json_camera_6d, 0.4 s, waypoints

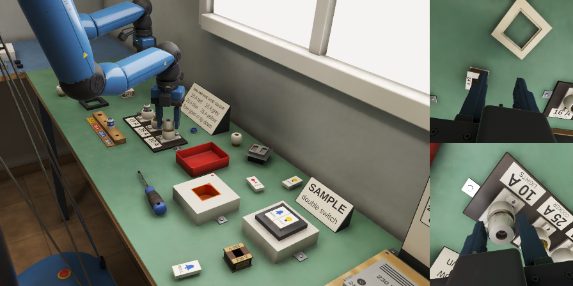R -148 -63 1235, -5 86 51, -99 -11 9, 45. L -270 -292 1498, -4 86 50, 53 45 -72, 38. Base. Camera 635, 4 -86 -50
{"right": {"position": [-0.148, -0.063, 1.235], "rotation": [-0.135, 0.502, -0.854, -0.990, -0.108, 0.093], "gripper": 0.045}, "left": {"position": [-0.270, -0.292, 1.498], "rotation": [0.847, -0.237, 0.477, 0.531, 0.447, -0.720], "gripper": 0.038}, "base": [0.000, 0.000, 0.000]}

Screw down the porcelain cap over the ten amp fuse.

{"right": {"position": [-0.147, -0.061, 1.231], "rotation": [0.238, 0.500, -0.832, -0.970, 0.081, -0.229], "gripper": 0.045}, "left": {"position": [-0.270, -0.292, 1.498], "rotation": [0.847, -0.237, 0.477, 0.531, 0.447, -0.720], "gripper": 0.038}, "base": [0.000, 0.000, 0.000]}
